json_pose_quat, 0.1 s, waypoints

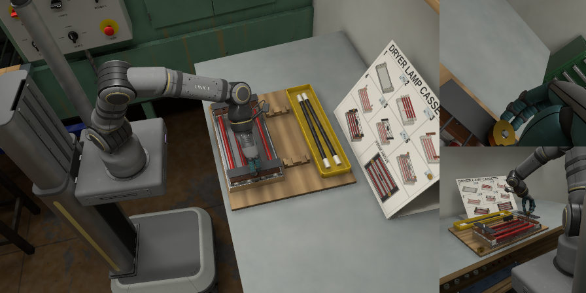R 465 -128 100, 0 0 -100, 6 -100 0, 27, tips 12 19 105, 21 58 105, 6 59 106. Base. Camera 438 -778 1009, -6 63 -78, 99 -8 -13
{"arm": {"position": [0.465, -0.128, 0.100], "rotation": [0.001, 1.000, 0.029, -0.001], "gripper": 0.027, "thumb": [0.012, 0.019, 0.105], "index": [0.021, 0.058, 0.105], "middle": [0.006, 0.059, 0.106]}, "base": [0.000, 0.000, 0.000]}

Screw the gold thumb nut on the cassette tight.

{"arm": {"position": [0.464, -0.127, 0.109], "rotation": [-0.001, 0.999, 0.033, -0.002], "gripper": 0.038, "thumb": [0.012, 0.012, 0.104], "index": [0.020, 0.066, 0.105], "middle": [0.006, 0.065, 0.106]}, "base": [0.000, -0.001, 0.000]}
